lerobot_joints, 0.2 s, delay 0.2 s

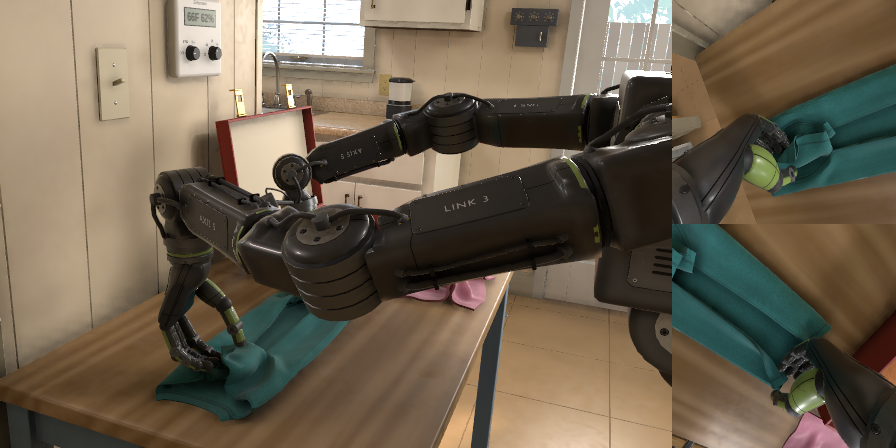R joints 86 14 -112 46 -68 85 -151, 507 -136 40, -81 0 -59, 59 0 -81, 29, tips 15 25 124, 21 69 125, 4 69 125, -13 69 121, -28 71 110. L joints 68 18 -62 53 63 -96 45, 555 145 50, -63 -16 -76, -73 -20 65, 29, tips 15 -25 124, 21 -69 126, 4 -69 125, -12 -69 121, -27 -72 109. Torso joints 448. Base. Camera 125 838 461, 35 -89 -27, -92 -38 4
{"right_j1.pos": 85.7, "right_j2.pos": 13.8, "right_j3.pos": -112.1, "right_j4.pos": 46.3, "right_j5.pos": -68.1, "right_j6.pos": 85.1, "right_j7.pos": -150.7, "right_grip.pos": 30, "right_thumb_x.pos": 14.5, "right_thumb_y.pos": 24.8, "right_thumb_z.pos": 124.2, "right_index_x.pos": 21.2, "right_index_y.pos": 68.9, "right_index_z.pos": 125.2, "right_middle_x.pos": 4.0, "right_middle_y.pos": 68.9, "right_middle_z.pos": 125.3, "right_ring_x.pos": -12.5, "right_ring_y.pos": 69.2, "right_ring_z.pos": 121.5, "right_little_x.pos": -27.9, "right_little_y.pos": 71.2, "right_little_z.pos": 109.6, "left_j1.pos": 68.4, "left_j2.pos": 17.8, "left_j3.pos": -62.4, "left_j4.pos": 53.3, "left_j5.pos": 63.4, "left_j6.pos": -95.6, "left_j7.pos": 44.9, "left_grip.pos": 30, "left_thumb_x.pos": 14.6, "left_thumb_y.pos": -25.0, "left_thumb_z.pos": 124.1, "left_index_x.pos": 21.0, "left_index_y.pos": -68.9, "left_index_z.pos": 125.6, "left_middle_x.pos": 4.1, "left_middle_y.pos": -68.9, "left_middle_z.pos": 125.1, "left_ring_x.pos": -12.4, "left_ring_y.pos": -69.4, "left_ring_z.pos": 121.3, "left_little_x.pos": -27.5, "left_little_y.pos": -71.5, "left_little_z.pos": 109.2, "t1.pos": 448.5, "forward.pos": 0.0, "left.pos": 0.0, "turn_left.pos": 0.0}

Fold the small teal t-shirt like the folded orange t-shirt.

{"right_j1.pos": 86.2, "right_j2.pos": 14.4, "right_j3.pos": -112.1, "right_j4.pos": 47.5, "right_j5.pos": -68.1, "right_j6.pos": 85.2, "right_j7.pos": -150.2, "right_grip.pos": 33, "right_thumb_x.pos": 14.6, "right_thumb_y.pos": 23.4, "right_thumb_z.pos": 124.1, "right_index_x.pos": 21.2, "right_index_y.pos": 70.5, "right_index_z.pos": 125.2, "right_middle_x.pos": 4.1, "right_middle_y.pos": 70.1, "right_middle_z.pos": 125.3, "right_ring_x.pos": -12.5, "right_ring_y.pos": 70.8, "right_ring_z.pos": 121.4, "right_little_x.pos": -27.8, "right_little_y.pos": 72.4, "right_little_z.pos": 109.6, "left_j1.pos": 68.5, "left_j2.pos": 17.9, "left_j3.pos": -62.3, "left_j4.pos": 53.8, "left_j5.pos": 63.5, "left_j6.pos": -96.0, "left_j7.pos": 45.3, "left_grip.pos": 33, "left_thumb_x.pos": 14.7, "left_thumb_y.pos": -23.3, "left_thumb_z.pos": 124.1, "left_index_x.pos": 21.0, "left_index_y.pos": -70.2, "left_index_z.pos": 125.6, "left_middle_x.pos": 4.1, "left_middle_y.pos": -70.2, "left_middle_z.pos": 125.2, "left_ring_x.pos": -12.4, "left_ring_y.pos": -70.9, "left_ring_z.pos": 121.3, "left_little_x.pos": -27.5, "left_little_y.pos": -72.9, "left_little_z.pos": 109.2, "t1.pos": 448.5, "forward.pos": -0.1, "left.pos": 0.0, "turn_left.pos": 0.0}
